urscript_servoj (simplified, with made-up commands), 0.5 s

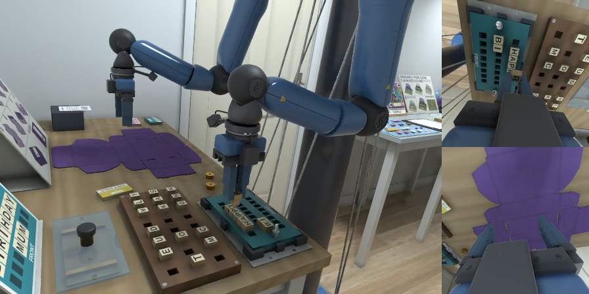R joints 10 9 104 0 -113 -10, 475 -283 112, 0 0 -100, 0 -100 0, 94. L joints -6 -14 121 0 -107 97, 343 189 70, 0 0 -100, 100 2 0, 19. Torso joints 790. Base. Camera 663 676 369, -47 -82 -33, -88 46 9
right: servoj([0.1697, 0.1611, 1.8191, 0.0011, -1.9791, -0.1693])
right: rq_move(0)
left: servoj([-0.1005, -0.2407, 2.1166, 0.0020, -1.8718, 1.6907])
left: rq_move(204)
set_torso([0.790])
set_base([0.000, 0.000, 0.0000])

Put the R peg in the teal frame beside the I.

right: servoj([0.1692, 0.1617, 1.8178, 0.0005, -1.9784, -0.1690])
left: servoj([-0.0330, -0.3929, 2.1667, -0.0009, -1.7749, 1.6228])
left: rq_move(255)
set_base([0.000, 0.000, -0.0001])
